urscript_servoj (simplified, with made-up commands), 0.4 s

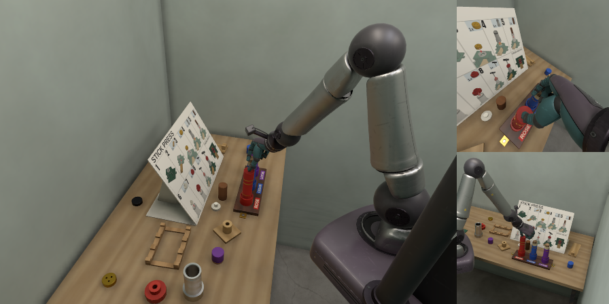R joints -28 26 -16 123 24 -7 21, 519 107 181, 12 31 -94, 91 -41 -2, 28, tips 18 17 124, 15 76 125, 6 43 74, -10 40 66, -21 39 60. Torso joints 716. Base. Camera -173 602 834, 70 -41 -58, -48 -88 4
servoj([-0.4800, 0.4530, -0.2839, 2.1391, 0.4165, -0.1234, 0.3738])
rq_move(182)
set_thumb([0.018, 0.017, 0.124])
set_index([0.015, 0.076, 0.125])
set_middle([0.006, 0.043, 0.074])
set_ring([-0.010, 0.040, 0.066])
set_little([-0.021, 0.039, 0.060])
set_torso([0.716])
set_base([0.000, 0.000, 0.0000])

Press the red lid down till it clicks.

servoj([-0.4459, 0.4252, -0.2908, 2.1512, 0.4037, -0.1314, 0.3574])
rq_move(137)
set_thumb([0.002, 0.005, 0.124])
set_index([0.015, 0.086, 0.125])
set_middle([0.006, 0.044, 0.074])
set_little([-0.021, 0.040, 0.059])
set_torso([0.715])
set_base([0.000, 0.000, -0.0001])
